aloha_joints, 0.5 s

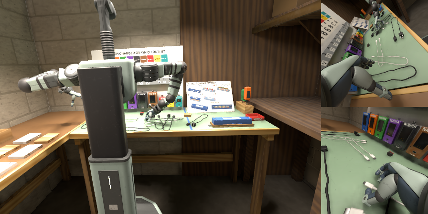R joints 100 40 4 124 -39 14 -65, 330 -136 28, -21 50 -84, 92 39 0, 29, tips 13 11 92, 13 68 92, 5 37 62, -9 34 55. L joints 140 103 52 112 79 -24 -137, 333 381 174, 0 -1 -100, -43 90 -1, 81, tips 13 10 103, 18 -89 104, 3 -90 105, -11 -90 102. Torso joints 827. Base. Camera -859 -319 447, 97 5 -25, 4 -100 -5
[2.444, 1.797, 0.906, 1.962, 1.384, -0.415, -2.390, 1.00, 0.013, 0.010, 0.103, 0.018, -0.089, 0.104, 0.003, -0.090, 0.105, -0.011, -0.090, 0.102, 1.742, 0.706, 0.061, 2.159, -0.683, 0.251, -1.128, 0.36, 0.013, 0.011, 0.092, 0.013, 0.068, 0.092, 0.005, 0.037, 0.062, -0.009, 0.034, 0.055, 0.827, 0.000, 0.000, 0.000]

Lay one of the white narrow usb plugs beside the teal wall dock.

[2.444, 1.797, 0.905, 1.962, 1.383, -0.415, -2.390, 1.00, 0.013, 0.010, 0.103, 0.018, -0.089, 0.104, 0.003, -0.089, 0.105, -0.011, -0.090, 0.102, 1.693, 0.698, 0.081, 2.122, -0.695, 0.250, -1.130, 0.22, 0.014, 0.018, 0.091, 0.014, 0.058, 0.092, 0.006, 0.037, 0.063, -0.009, 0.034, 0.056, 0.827, 0.000, 0.000, 0.000]
